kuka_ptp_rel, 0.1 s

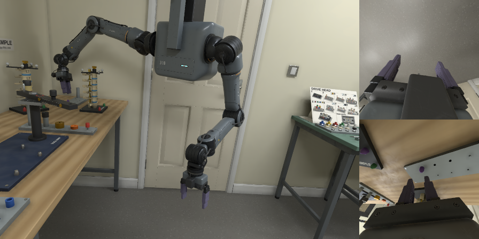R joints -38 113 -53 63 27 63 9, 224 -744 908, 7 38 -92, -89 -39 -23, 28. L joints -26 7 0 106 -1 -80 1, 272 301 641, 0 11 -99, -5 -99 -11, 94. Torso joints 415. Base. Camera 960 623 1213, -81 -51 -29, -56 82 11

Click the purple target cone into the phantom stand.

R: PTP_REL {A1 1.96, A2 -0.15, A3 0.15, A4 0.61, A5 -4.47, A6 0.13, A7 6.51}
